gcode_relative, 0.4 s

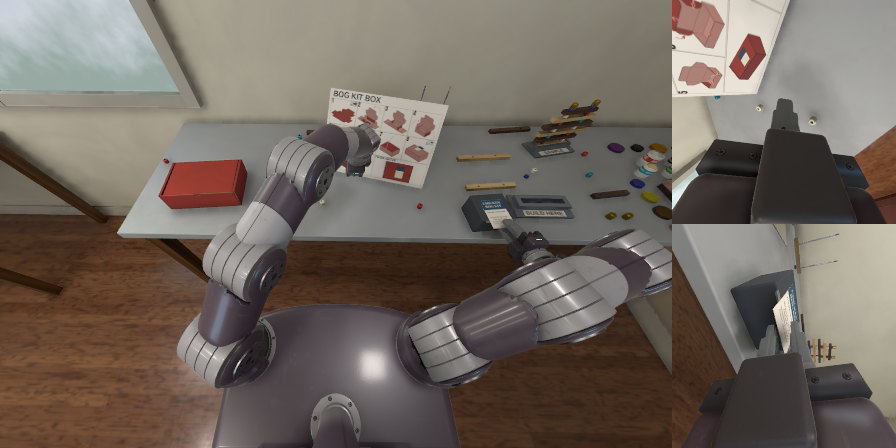R 418 -549 80, 96 9 -26, 26 2 97, 20. L 608 -50 142, 45 11 -88, -89 0 -46, 0. Base. Head 0 57. Camera 12 -3 719, 54 0 -84, 0 -100 0

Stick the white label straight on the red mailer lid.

T1 G91 G1 X0.1 Y0.0 Z2.1 A0.1 B0.1 C0.0 S15.6
